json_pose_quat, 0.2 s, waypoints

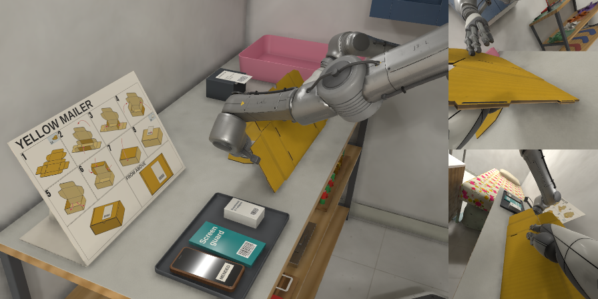R 569 -106 874, 4 11 -99, 34 93 12, 38, tips 30 105 101, 28 152 109, 5 166 110, -19 156 105. L 635 103 757, -2 -9 -100, 22 97 -9, 38, tips 31 -107 97, 29 -156 104, 5 -167 108, -19 -157 105. Base. Camera 210 1111 1512, 40 -75 -52, -88 -48 2
{"right": {"position": [0.569, -0.106, 0.874], "rotation": [0.010, 0.173, 0.983, 0.057], "gripper": 0.038, "thumb": [0.030, 0.105, 0.101], "index": [0.028, 0.152, 0.109], "middle": [0.005, 0.166, 0.110], "ring": [-0.019, 0.156, 0.105]}, "left": {"position": [0.635, 0.103, 0.757], "rotation": [0.003, -0.113, -0.993, 0.046], "gripper": 0.038, "thumb": [0.031, -0.107, 0.097], "index": [0.029, -0.156, 0.104], "middle": [0.005, -0.167, 0.108], "ring": [-0.019, -0.157, 0.105]}, "base": [0.000, 0.000, 0.000]}

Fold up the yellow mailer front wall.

{"right": {"position": [0.571, -0.105, 0.872], "rotation": [0.008, 0.174, 0.983, 0.056], "gripper": 0.037, "thumb": [0.030, 0.104, 0.102], "index": [0.029, 0.155, 0.105], "middle": [0.005, 0.165, 0.110], "ring": [-0.020, 0.154, 0.107]}, "left": {"position": [0.635, 0.108, 0.747], "rotation": [0.007, -0.112, -0.994, 0.017], "gripper": 0.023, "thumb": [0.031, -0.106, 0.099], "index": [0.030, -0.157, 0.102], "middle": [0.007, -0.149, 0.126], "ring": [-0.019, -0.156, 0.105]}, "base": [0.001, 0.001, 0.001]}
